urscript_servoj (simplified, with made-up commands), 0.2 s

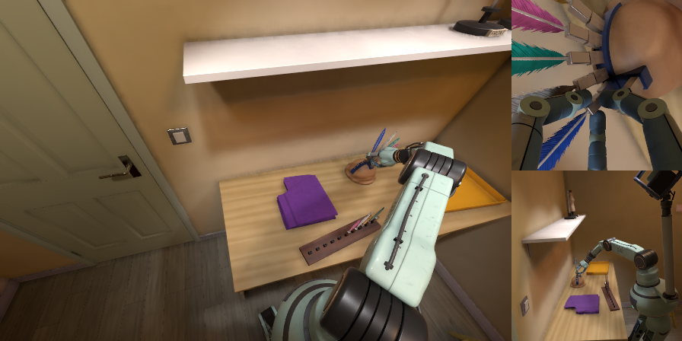R joints 65 75 45 -120 -47 -36, 438 -647 137, 68 -10 -73, -26 90 -36, 13, tips 0 -14 146, 10 6 146, -15 10 146. Torso joints 304. Base. Camera 42 179 834, 60 -26 -76, -40 -92 0
servoj([1.1300, 1.3135, 0.7868, -2.0925, -0.8194, -0.6295])
rq_move(232)
set_thumb([0.000, -0.014, 0.146])
set_index([0.010, 0.006, 0.146])
set_middle([-0.015, 0.010, 0.146])
set_torso([0.304])
set_base([0.000, 0.000, 0.0000])

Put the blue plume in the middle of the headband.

servoj([1.1306, 1.3116, 0.7900, -2.0910, -0.8190, -0.6315])
rq_move(229)
set_thumb([0.000, -0.017, 0.147])
set_index([0.012, 0.007, 0.147])
set_middle([-0.013, 0.009, 0.146])
set_base([0.000, 0.000, -0.0001])
